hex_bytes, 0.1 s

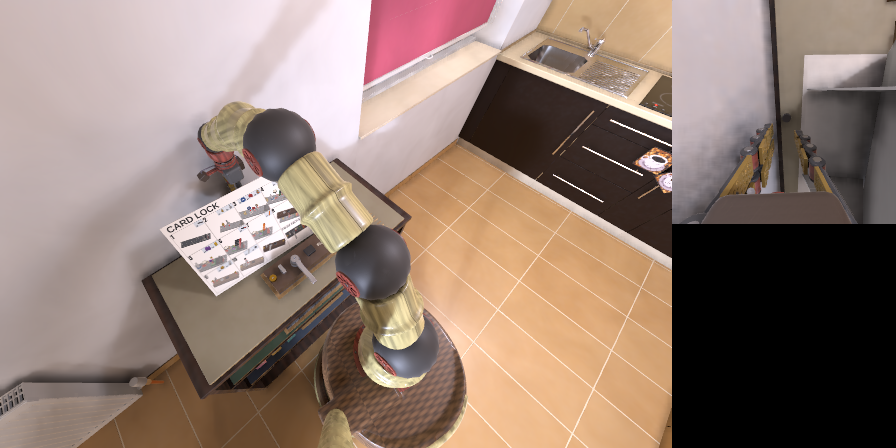R -353 738 599, -6 100 8, 66 10 -74, 33. Base. Camera 904, 0 84 54, 100 0 0

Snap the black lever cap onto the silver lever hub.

8008008BF800800800BFC800800800
